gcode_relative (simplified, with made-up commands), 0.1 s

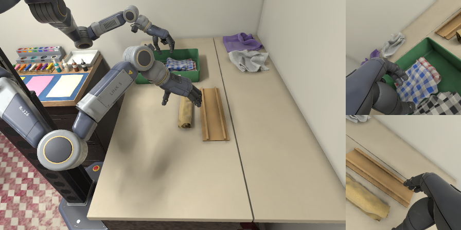R 575 -53 147, -2 12 -99, 99 11 0, 96, tips 15 -12 123, 21 106 124, 4 107 125, -12 107 122, -28 105 102. L 488 390 112, 18 -3 -98, -98 6 -18, 43, tips 15 -18 126, 24 -78 128, 6 -74 127, -10 -39 74, -21 -37 63. Base. Camera 602 -631 641, -8 71 -70, 100 4 -7

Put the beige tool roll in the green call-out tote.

T2 G91 G1 X0.0 Y0.0 Z0.0 A0.0 B0.0 C0.0 S96.0
T2 M100 (thumb) 0.2 4.7 -1.5
T2 M100 (index) -0.5 -2.9 -0.8
T2 M100 (middle) -0.5 -3.6 -0.6
T2 M100 (ring) -1.0 -27.2 8.1
T2 M100 (little) -4.2 -28.3 9.2
